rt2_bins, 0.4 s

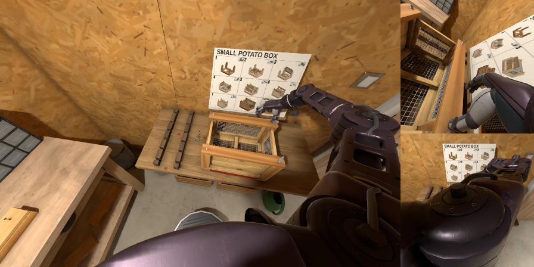R 520 -440 238, -1 0 -100, 71 70 -1, 65, tips 17 1 104, 20 78 106, 5 78 105, -8 34 56, -18 33 50. Base. Head -11 54. Camera 121 -19 754, 57 -11 -81, -20 -98 0

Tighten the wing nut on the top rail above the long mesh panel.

0 133 119 128 128 128 128 65 126 128 128 128 128 128 128 128 128 128 128 128 128 128 128 128 128 128 128 128
